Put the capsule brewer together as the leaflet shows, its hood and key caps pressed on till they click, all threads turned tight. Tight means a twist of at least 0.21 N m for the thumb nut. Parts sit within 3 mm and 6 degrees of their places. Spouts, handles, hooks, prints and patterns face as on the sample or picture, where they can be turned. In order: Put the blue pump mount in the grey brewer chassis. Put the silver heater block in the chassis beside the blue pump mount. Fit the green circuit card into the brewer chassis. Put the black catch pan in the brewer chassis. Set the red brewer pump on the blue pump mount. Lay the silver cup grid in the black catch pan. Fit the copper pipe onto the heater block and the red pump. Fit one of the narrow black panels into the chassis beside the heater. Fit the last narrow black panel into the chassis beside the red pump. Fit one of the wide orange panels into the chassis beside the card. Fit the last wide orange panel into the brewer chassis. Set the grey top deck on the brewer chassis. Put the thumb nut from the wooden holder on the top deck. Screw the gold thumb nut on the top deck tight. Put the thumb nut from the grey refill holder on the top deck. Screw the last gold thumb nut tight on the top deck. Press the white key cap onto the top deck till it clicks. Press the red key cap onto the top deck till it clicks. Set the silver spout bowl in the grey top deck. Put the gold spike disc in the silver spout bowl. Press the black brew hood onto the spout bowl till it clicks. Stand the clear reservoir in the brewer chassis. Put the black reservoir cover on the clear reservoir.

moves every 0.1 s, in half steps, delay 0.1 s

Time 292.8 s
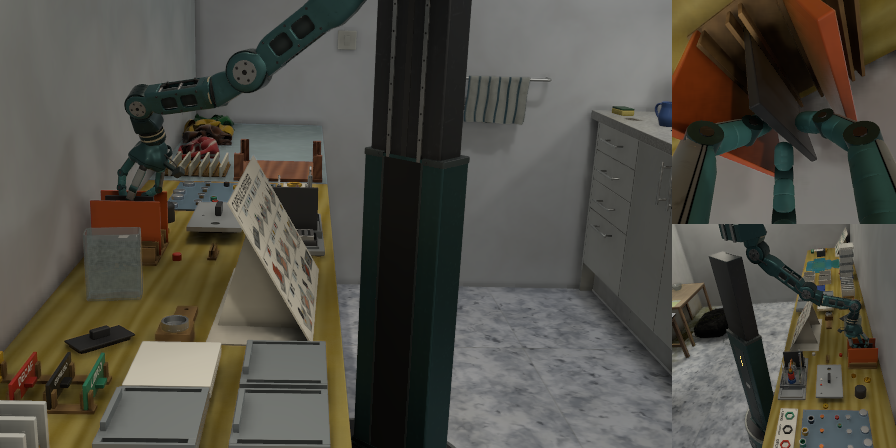C516 R384620729459591499423465447023t500481653i517510652m482510652e456541711

Rt500505500i496498500m504498500
Rt500505500i496498500m504498500
Rt500505500i496498500m504498500
Rt500501500i499500500m504498500
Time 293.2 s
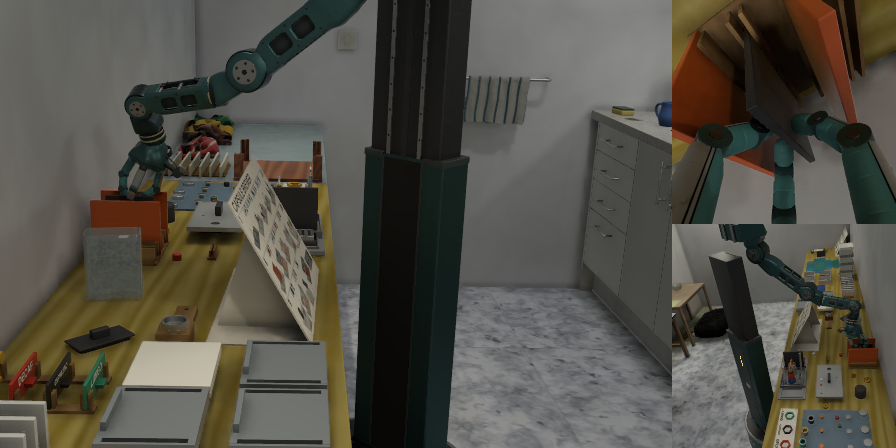C516 R384620729459591499423465447013t500487653i514508653m487508652e456540711

Rm504497500
Rt500499499i500500499m505497499
Rm505497499
Rm505497500
Rm505497500
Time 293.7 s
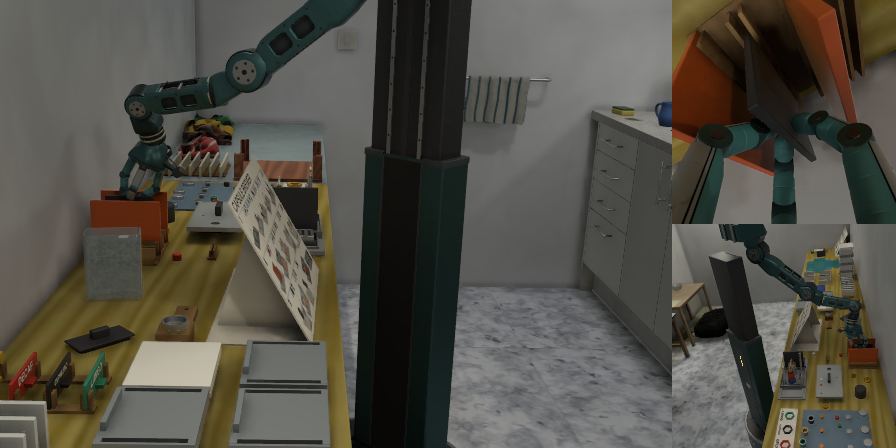C516 R384620729459591499423464447011t500487652i515509653m491505653e456540711

Rt500504498i494496497m506497496
Rt500513493i481489489m517490487
Rt500521487i471483479m527485476
Rt500521486i468482475m529483473
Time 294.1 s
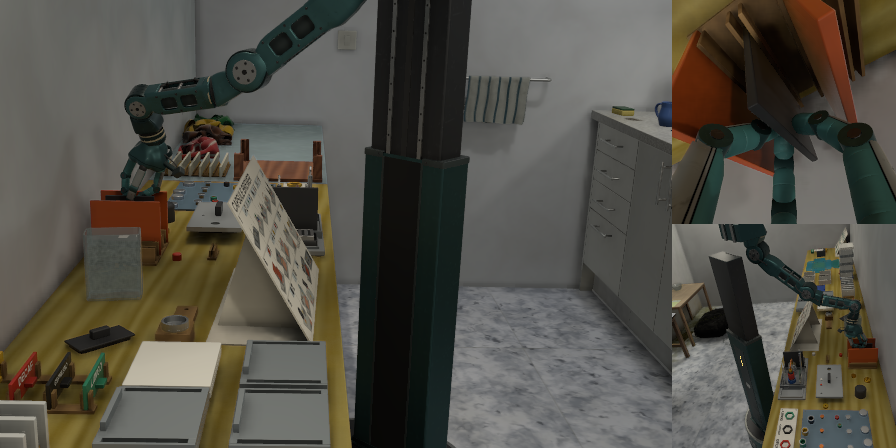C516 R384620729459591499423465447005t500491650i514508652m494503652e456540711

Ri469482476m528484475
Rt500518488
hold
hold
R500482500
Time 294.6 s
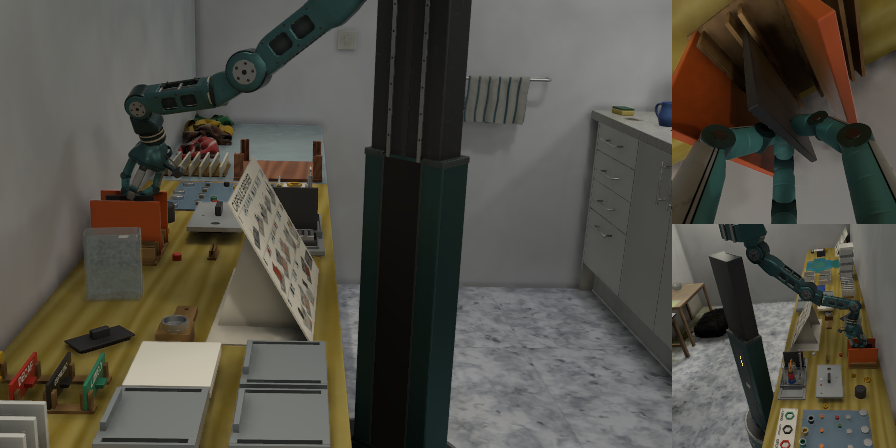C516 R384620729459591499423464447002t500493649i513508652m495503651e456540712

R500464500
R500456500
R500454500500498500500
R497446505
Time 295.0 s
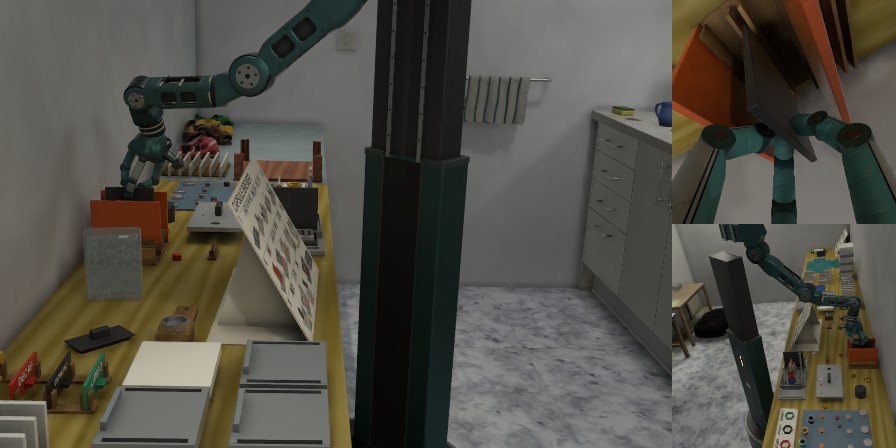C516 R384614729459591499423464447002t500493649i513508652m495503651e458543711

R495436510497496499500
R493420519496490499500
R494410527494486500500t500518488
R500412538494484502500
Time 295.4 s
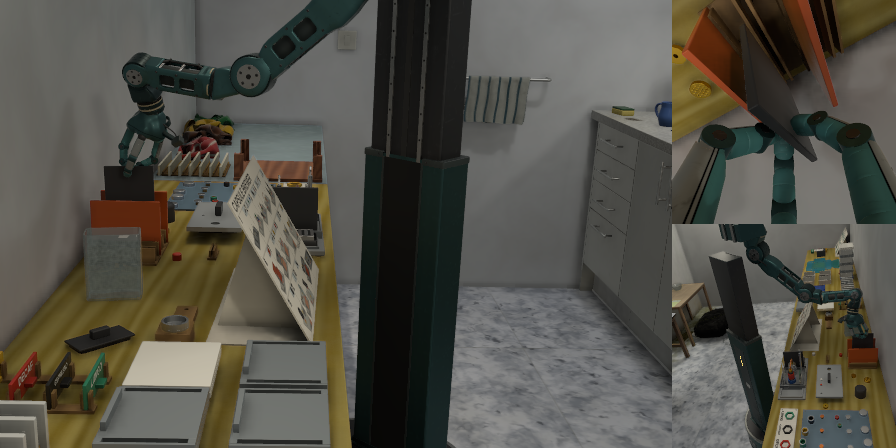C516 R383600731459591495425464445002t500493649i513508652m495503651e459543713

R508424544496482501500
R516448550499484504500
R526470555502488506500
R544492559504490505500
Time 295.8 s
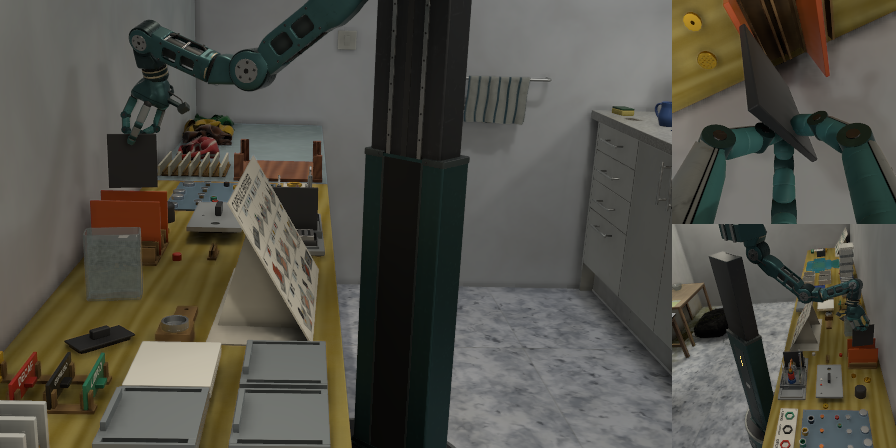C516 R385584740459590488433461437002t500493649i513508652m495503651e458541719

R560502563504494505500
R574514562504498505500
R582518560505500503500
R587522556504502501500
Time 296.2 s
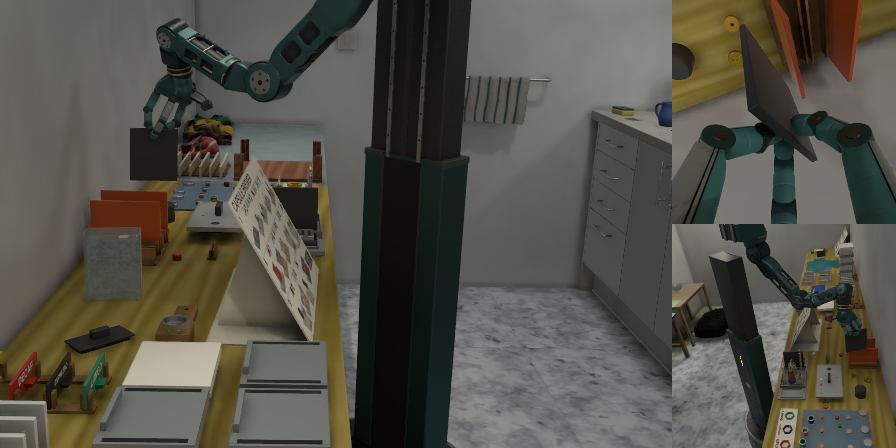C516 R397584754456589488437460433002t500493649i513508652m495503651e468548724

R588520552502504499500
R589520549502506499500
R589520549501508497500
R593518548501508497500
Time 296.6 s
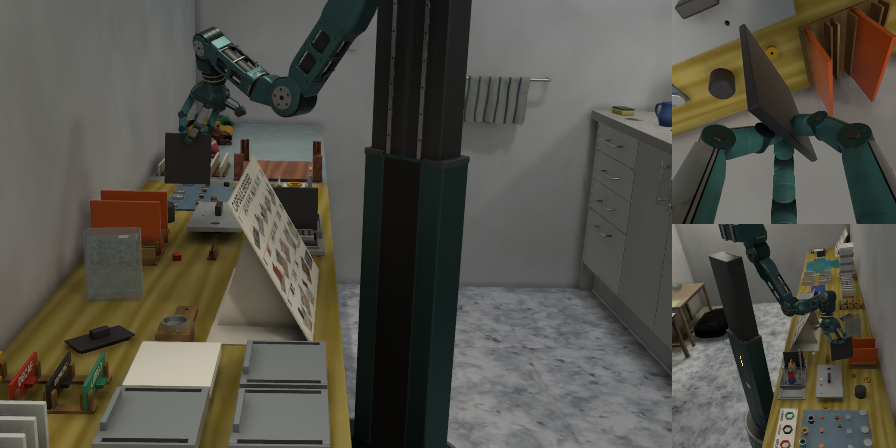C516 R416588765455589491436461434002t500493649i513508652m495503651e481556726

R592516546501508497500
R594516544501510497500
R594516544501510497500
R593518542501510497500
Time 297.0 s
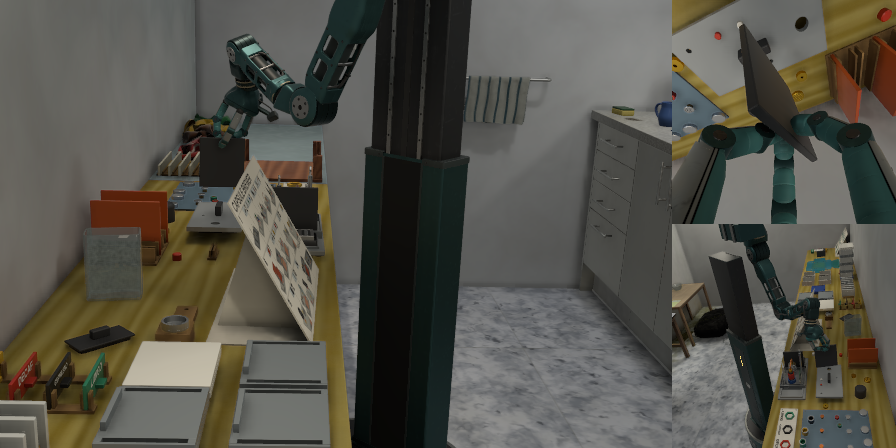C516 R436592776456590495431463438002t500493649i513508652m495503651e493561727

R593518542501510497500
R595518541501510497500
R596520539501510497500
R593524535501510497500
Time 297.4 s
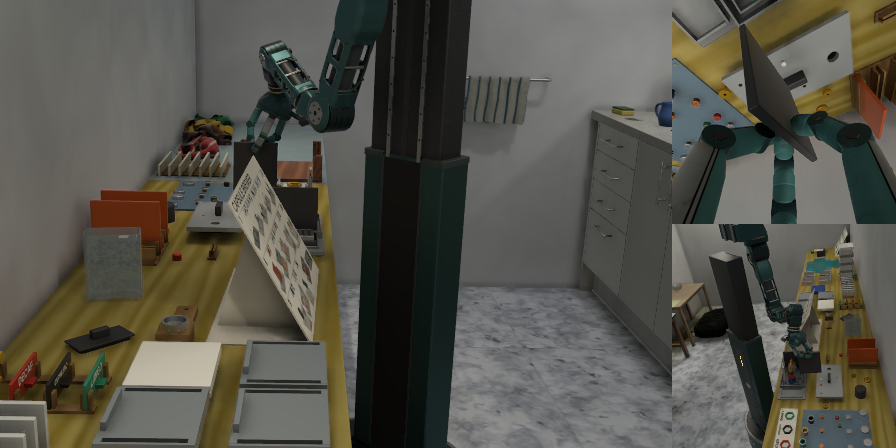C516 R456596785457590498426464443002t500493649i513508652m495503651e503564726

R589530528501510496500
R574538516499510496500
R556542505497510497500
R534538500497506499500
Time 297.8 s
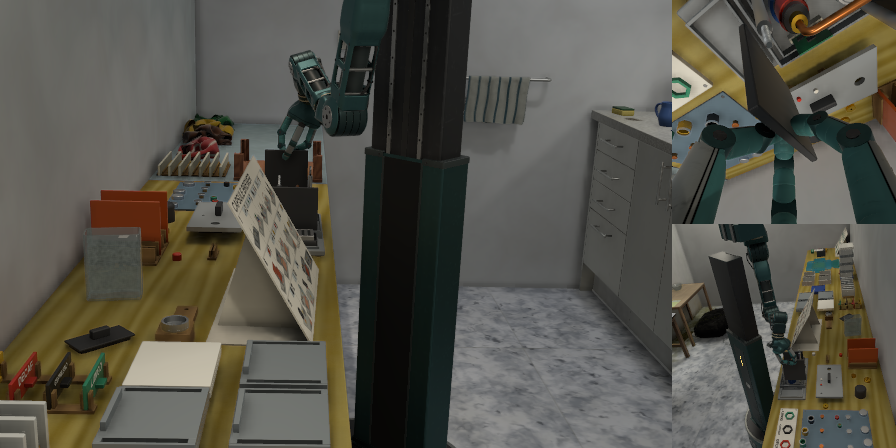C516 R475603791458591501422465448002t500493649i513508652m495503651e510566724

R514528498
R504516499
hold
hold
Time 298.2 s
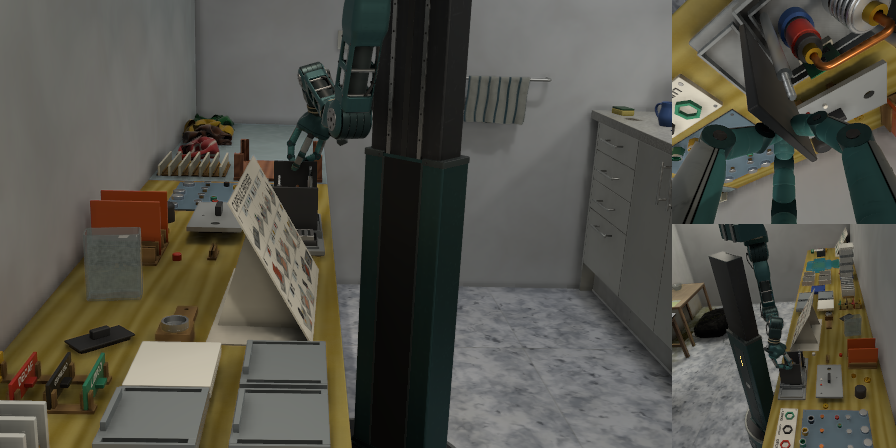C516 R480609791459591501420464451002t500493649i513508652m495503651e512567722

hold
R499500496500496500500
R498502494498492501500
R498506494498492501500
R499508498500494500500
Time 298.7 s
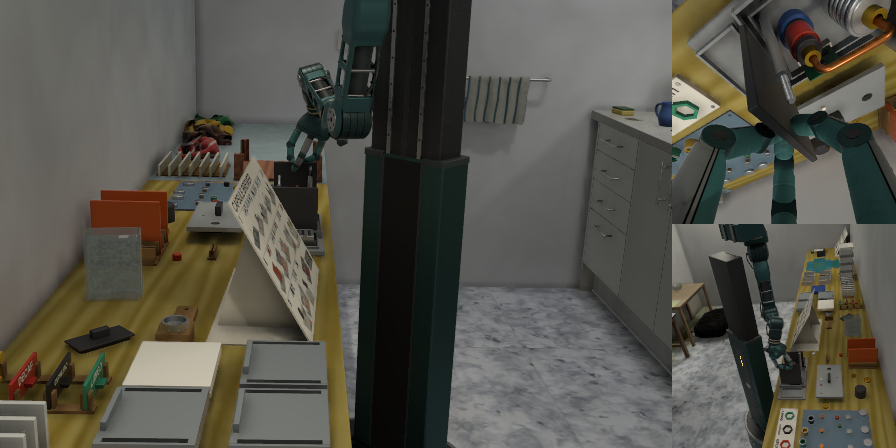C516 R479609790459591499422464449002t500493649i513508652m495503651e512567722

R499506498
hold
hold
hold
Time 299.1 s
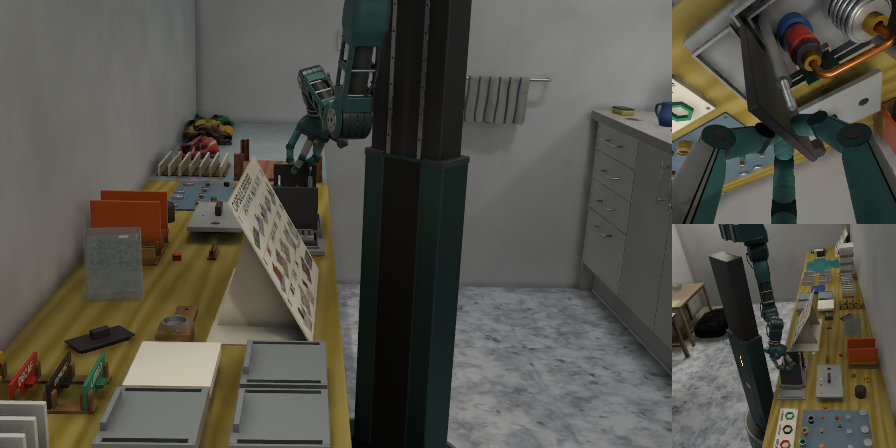C516 R479611790459591498423464447002t500493649i513508652m495503651e513567722

R506500498499500504500
R511502496499500509500
R510504497
R504506499
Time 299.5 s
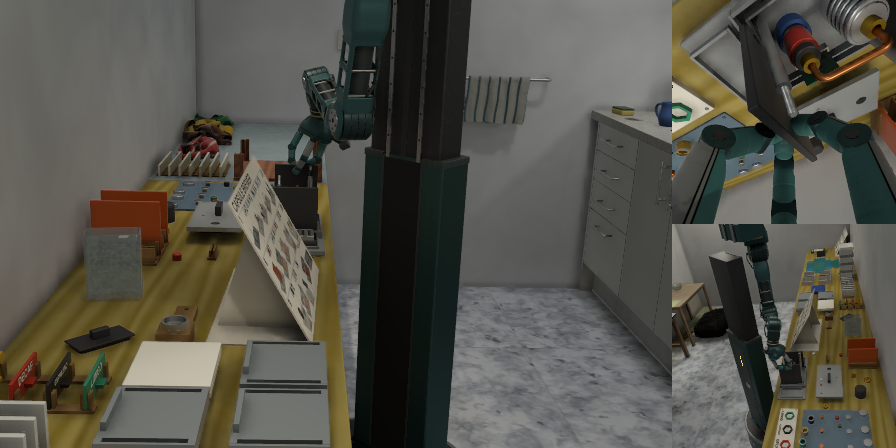C516 R480611789455589498425461447002t500493649i513508652m495503651e514567721

R502508499
R500506500
R499504504
R500502506
